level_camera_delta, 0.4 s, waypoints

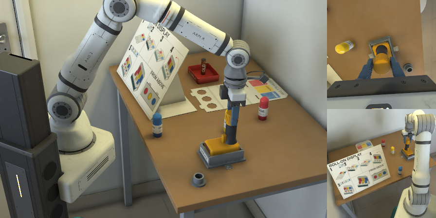R 216 873 1310, -1 100 -1, 9 -1 -100, 43. Base. Camera 1024, 0 54 84, 100 1 0

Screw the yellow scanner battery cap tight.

R500500501500501501519 B500500500
